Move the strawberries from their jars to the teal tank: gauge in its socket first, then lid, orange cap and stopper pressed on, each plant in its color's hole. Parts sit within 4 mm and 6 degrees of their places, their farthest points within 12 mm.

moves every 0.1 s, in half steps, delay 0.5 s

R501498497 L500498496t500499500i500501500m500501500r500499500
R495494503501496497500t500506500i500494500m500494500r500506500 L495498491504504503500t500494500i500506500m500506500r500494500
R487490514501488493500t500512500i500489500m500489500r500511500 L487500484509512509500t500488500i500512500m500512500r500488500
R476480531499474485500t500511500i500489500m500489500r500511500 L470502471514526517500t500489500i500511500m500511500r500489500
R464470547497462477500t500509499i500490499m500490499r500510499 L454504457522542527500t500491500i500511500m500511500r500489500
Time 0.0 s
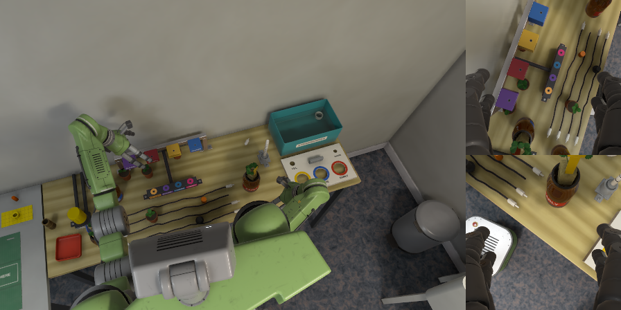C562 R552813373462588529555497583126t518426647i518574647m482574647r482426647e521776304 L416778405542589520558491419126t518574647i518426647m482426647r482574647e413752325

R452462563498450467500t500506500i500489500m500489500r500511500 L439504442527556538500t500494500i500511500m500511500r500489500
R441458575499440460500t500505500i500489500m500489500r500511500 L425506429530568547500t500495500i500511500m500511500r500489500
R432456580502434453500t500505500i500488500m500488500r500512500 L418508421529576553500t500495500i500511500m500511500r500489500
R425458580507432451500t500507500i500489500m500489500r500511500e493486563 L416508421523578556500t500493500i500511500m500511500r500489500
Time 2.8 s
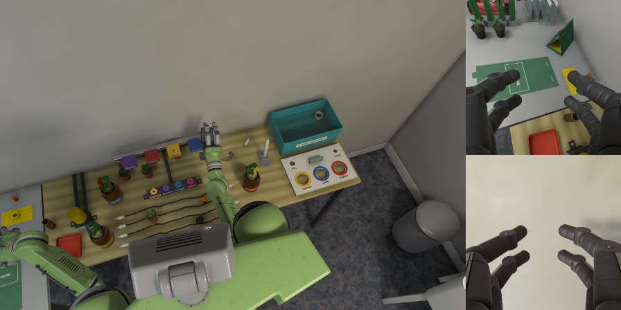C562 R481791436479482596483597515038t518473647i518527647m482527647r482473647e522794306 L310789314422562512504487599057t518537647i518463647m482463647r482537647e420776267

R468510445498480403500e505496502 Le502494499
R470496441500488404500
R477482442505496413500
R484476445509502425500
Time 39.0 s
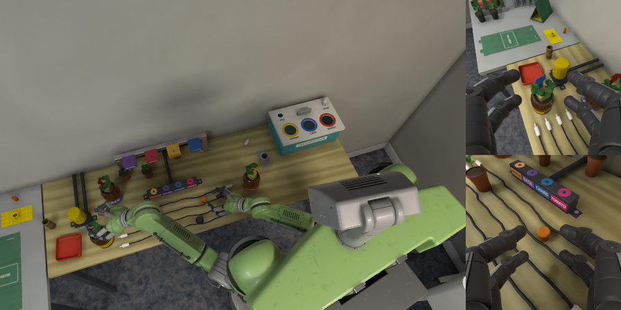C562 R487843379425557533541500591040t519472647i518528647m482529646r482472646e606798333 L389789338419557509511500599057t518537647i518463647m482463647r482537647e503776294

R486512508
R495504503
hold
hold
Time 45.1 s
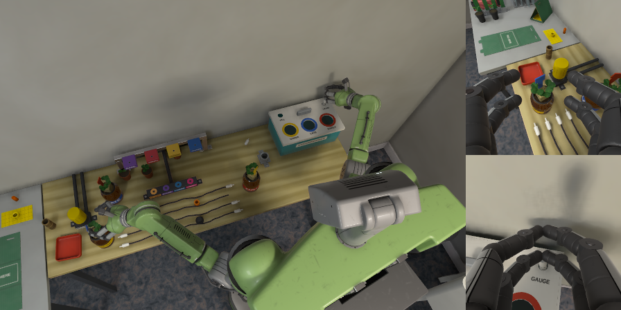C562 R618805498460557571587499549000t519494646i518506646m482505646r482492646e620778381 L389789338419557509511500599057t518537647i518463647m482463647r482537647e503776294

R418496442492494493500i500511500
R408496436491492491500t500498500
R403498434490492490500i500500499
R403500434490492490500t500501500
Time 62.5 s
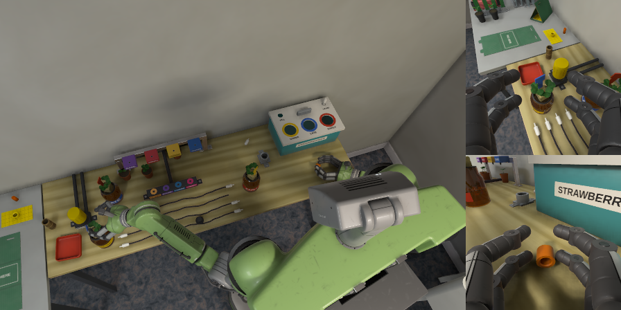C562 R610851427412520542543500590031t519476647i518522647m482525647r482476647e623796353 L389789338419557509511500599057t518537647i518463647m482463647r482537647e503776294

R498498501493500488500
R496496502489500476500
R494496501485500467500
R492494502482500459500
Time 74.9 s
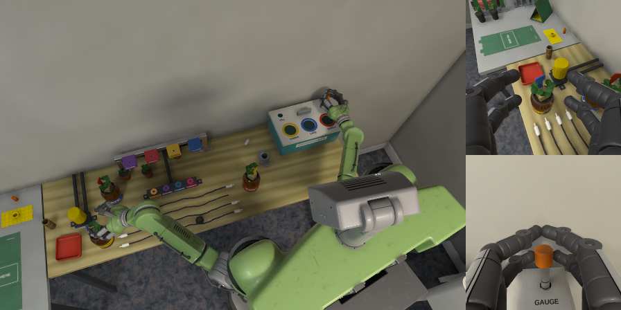C562 R618807497473508596596500527000t519492646i518505646m482519647r482482647e614794363 L389789338419557509511500599057t518537647i518463647m482463647r482537647e503776294

R501502497
hold
R499500498
hold
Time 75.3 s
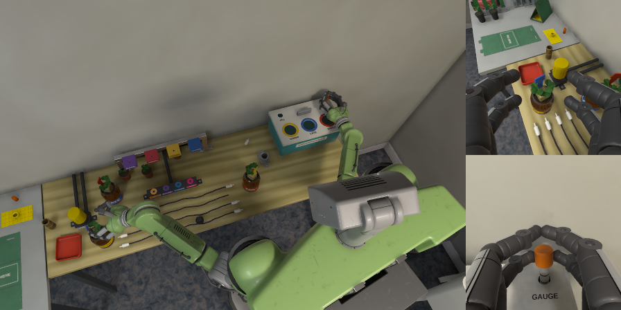C562 R618812497473508596596500528000t519492646i518505646m482519647r482482647e614794364 L389789338419557509511500599057t518537647i518463647m482463647r482537647e503776294

hold
hold
hold
R501500497
hold
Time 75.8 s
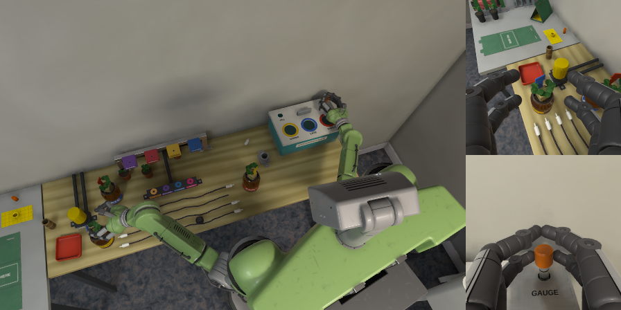C562 R618813497473507596596500528000t519492646i518505646m482519647r482482647e614794364 L389789338419557509511500599057t518537647i518463647m482463647r482537647e503776294

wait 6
Ri500497498
Rt500498500i500502499m500498499r500502499
Rt500490501i500512501m500502500r500498500
Rt500485500i500518501m500504500r500495500
Ri500516501m500504500r500495500
Rt500494500
hold
hold
hold
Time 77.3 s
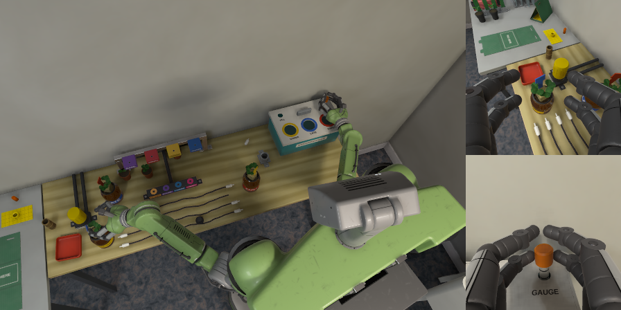C562 R618814497473508596596500528009t519485647i518511646m482520647r482481647e614794364 L389789338419557509511500599057t518537647i518463647m482463647r482537647e503776294

R501492497
R501484497497500499500
R499474498493500499500
R499470498489500497500
R499474498489500497500
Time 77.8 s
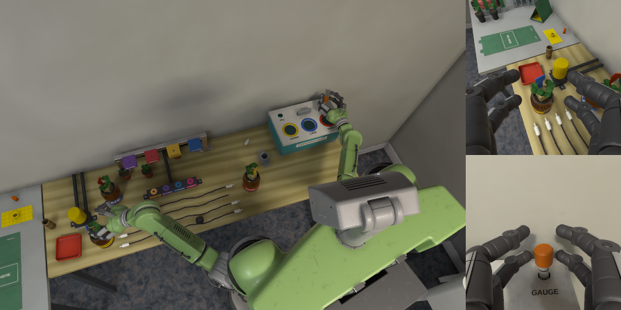C562 R618814497473508596596500528031t519476647i518523647m482523647r482476647e614794364 L389789338419557509511500599057t518537647i518463647m482463647r482537647e503776294

R501480497490500499500
R501490497495500498500
R501496497
hold
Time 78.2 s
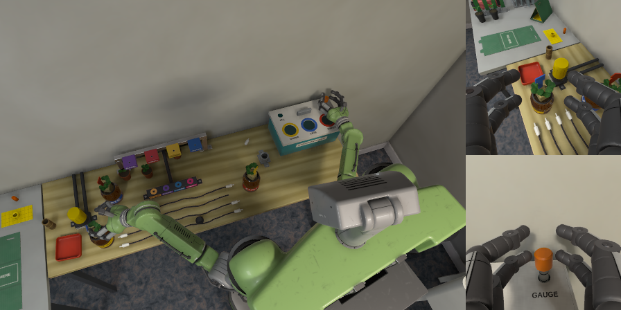C562 R618810497473511596596500528031t519476647i518524647m482524647r482476647e614793364 L389789338419557509511500599057t518537647i518463647m482463647r482537647e503776294

hold
R501498497496500500500t500503500i500497500m500497500r500503500
R499498498492500498500t500505500i500494500m500495500r500505500
R498498501484500495500t500505500r500505500
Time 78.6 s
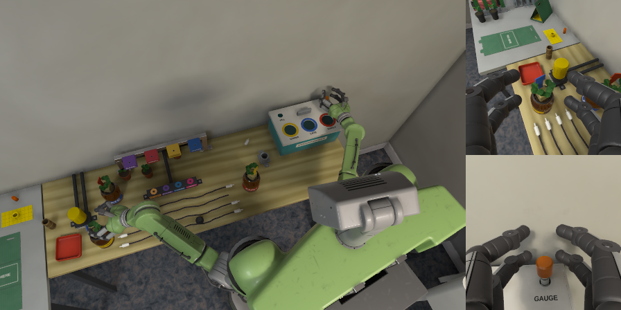C562 R618807497473517595596500527031t519476647i518524647m482524647r482476647e614792363 L389789338419557509511500599057t518537647i518463647m482463647r482537647e503776294

R497496504478500494500t500505500i500494500m500495500r500505500
R500494504476500493500t500505500i500494500m500495500r500505500
R499496503473500492500t500505500i500494500m500495500r500505500
R499496503473500492500t500505500i500494500m500495500r500505500
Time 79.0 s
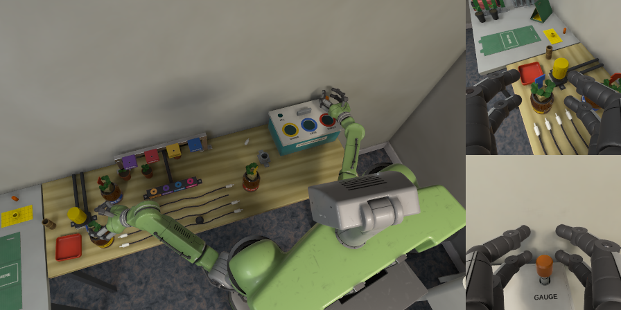C562 R618807497473519594596500527028t519478647i518522647m482522647r482478647e614792363 L389789338419557509511500599057t518537647i518463647m482463647r482537647e503776294

R499496503473500492500t500505500i500494500m500495500r500505500
R499498503478500494500t500505500i500494500m500495500r500505500
R499500503485500494500t500505500i500494500m500495500r500505500
R500506500492500498500t500505500i500495500m500495500r500505500
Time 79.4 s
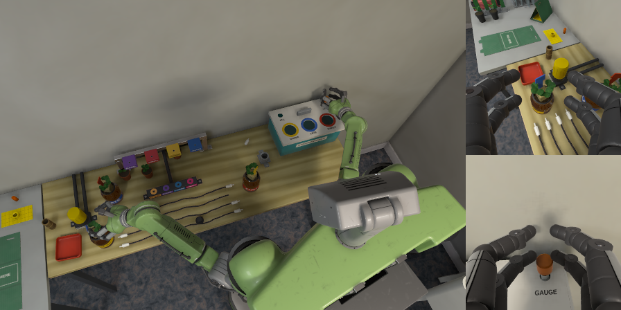C562 R618808498474534590596500527014t519485647i518515647m482516647r482484647e614788366 L389789338419557509511500599057t518537647i518463647m482463647r482537647e503776294

R501512497t500504500m500495500r500505500
R500522496t500504498i500494497m500496498r500504498
R500534496t500505498i500492497m500494498r500506498
R501542497t500505498i500492497
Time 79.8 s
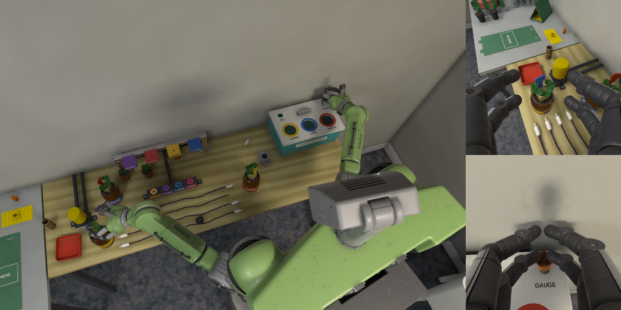C562 R618808499477551583596500527000t519492647i518507647m482510647r482490647e615783372 L389789338419557509511500599057t518537647i518463647m482463647r482537647e503776294

R501552497m500494498r500506498
R500560496i500493497
R500564496
R500566496t500504498
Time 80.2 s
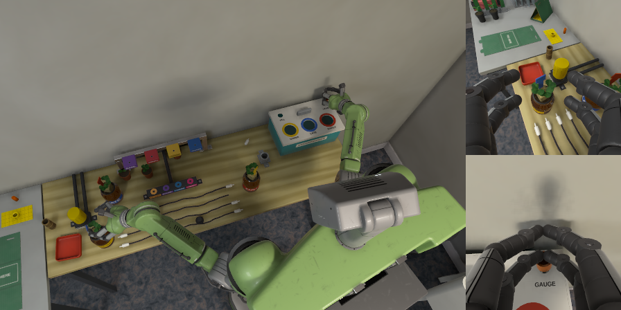C562 R618808499477552583596500527000t519494647i518506647m482507646r482493647e615782373 L389789337419557509511500599057t518537647i518463647m482463647r482537647e503776294

hold
R500564496i500494497
R500562496
R500552496t500504498
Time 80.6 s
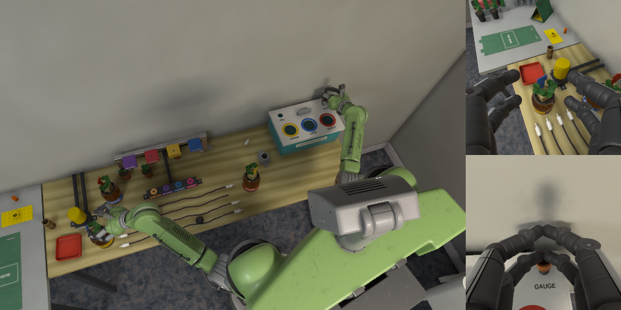C562 R618808499477549584596499527000t519494647i518506648m482507646r482493646e615783373 L388789337419557509511499599057t518537647i518463647m482463647r482537647e503776294

R500540496
R500526496t500503498
R498510496e499504498
R499502498i500495497e500504500
R501496497
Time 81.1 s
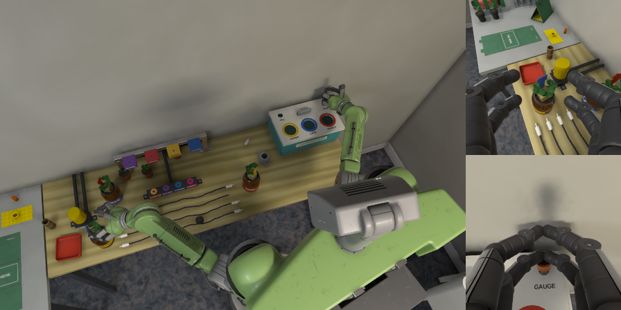C562 R618808499477549584596499527000t519494647i518506647m482507646r482493646e615783373 L389789337419557509511499599057t518537647i518463647m482463647r482537647e503776294

hold
hold
hold
Rt500503498
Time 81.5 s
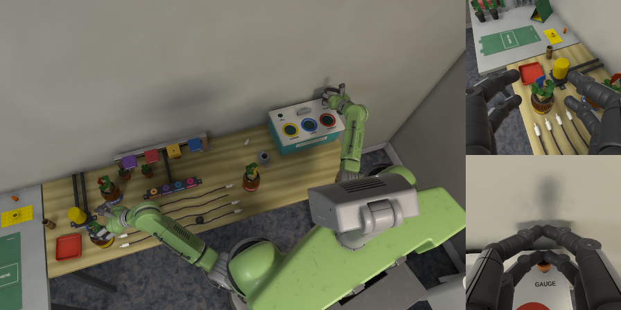C562 R618808499477552582596500527000t519493647i518506647m482507646r482493646e615783373 L389789338419557509511500599057t518537647i518463647m482463647r482537647e503776294

hold
hold
Rt500502499i500496498
hold
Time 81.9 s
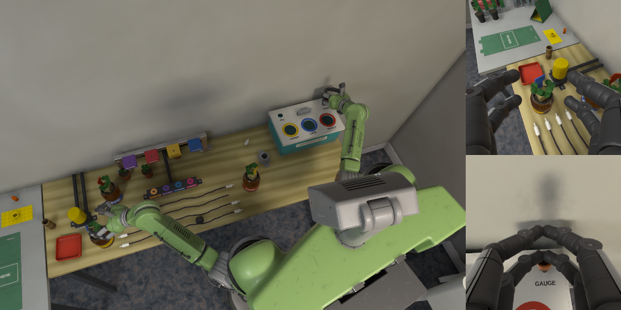C562 R618808499477553582596500527000t519494646i518506647m482506646r482494646e615783373 L389789338419557509511500599057t518537647i518463647m482463647r482537647e503777294

hold
R502494492t500502499i500497498m500496498r500504498
R503490485t500494500i500505500m500504500r500496500
R504482473t500484501i500516501m500514501r500486501
R500478462500498500500t500480501i500522501m500519501r500481501
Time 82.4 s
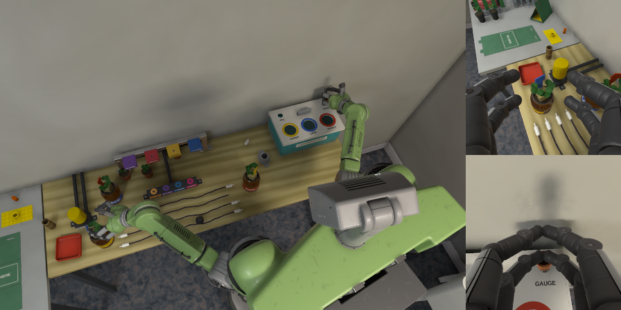C562 R618808499477553582596500527000t519493646i518506646m482506646r482494646e615783373 L389789338419557509511500599057t518537647i518463647m482463647r482537647e503777294

R487476450500494500500m500516500r500484500
R469478444500490500500i500509500
R443484442500486500500t500499500
R422492445500482500500r500499500
R408498448499480498500i500499500
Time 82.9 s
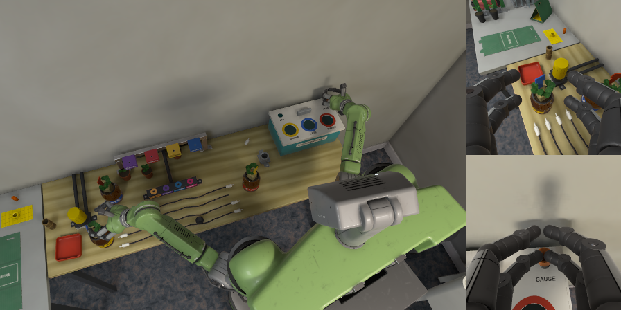C562 R618806496477553582596500527009t519486646i518511646m482511646r482489646e614784370 L389789338419557509511500599057t518537647i518463647m482463647r482537647e503777294

R400500450499478498500
R397502453500476500500t500501500
R396506456498476501500
R395506457498478501500
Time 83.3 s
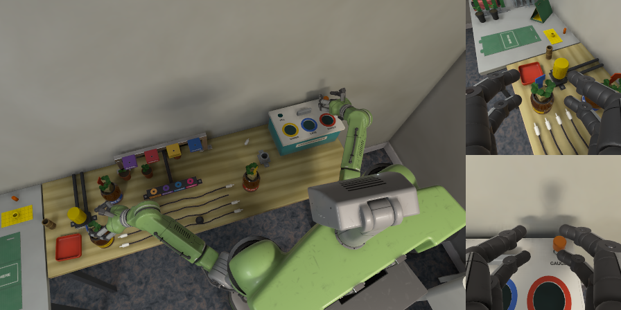C562 R612802485472553580594500533039t519472647i518528647m482526646r482474646e612786362 L389789338418557509511500599057t518537647i518463647m482463647r482537647e503777294

R395506457500478500500
R396508459500478500500
R394510460500478500500
R396512459500480500500
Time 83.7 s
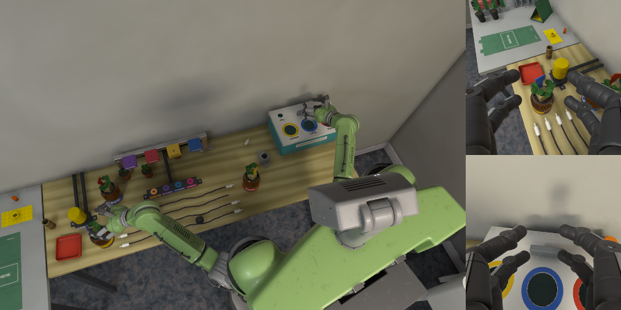C562 R591802475461553575588499547038t519473647i518527647m482526646r482474647e607788353 L389789338419557509511500599057t518537647i518463647m482463647r482537647e503777294

R399510457498480501500
R401510452498480501500
R403510448500480500500
R405508442500480500500
